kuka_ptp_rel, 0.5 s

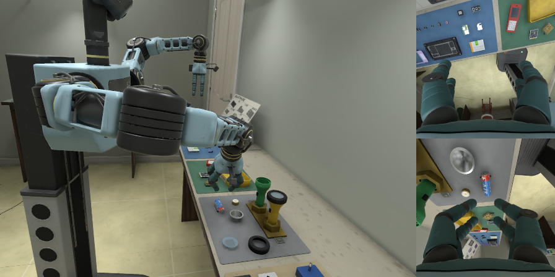R joints 96 42 -108 104 108 -56 -131, 451 -64 99, -4 41 -91, -100 -9 0, 28, tips 19 -22 131, 19 22 131, -19 22 131, -19 -22 131. L joints 22 120 -6 110 -57 97 -75, 345 423 324, 0 0 -100, 0 -100 0, 112, tips 19 66 131, 19 -66 131, -19 -66 131, -19 66 131. Torso joints 724. Base. Camera 364 -744 467, 4 95 -31, 100 -2 7

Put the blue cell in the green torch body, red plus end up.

R: PTP_REL {A1 -3.91, A2 -1.10, A3 -1.17, A4 -3.16, A5 0.39, A6 2.16, A7 -7.00}
R: GRIP(28.9)
L: PTP_REL {A1 0.01, A2 0.12, A3 0.22, A4 -0.16, A5 0.17, A6 0.22, A7 -0.06}
SET_torso({t1 -1.7})
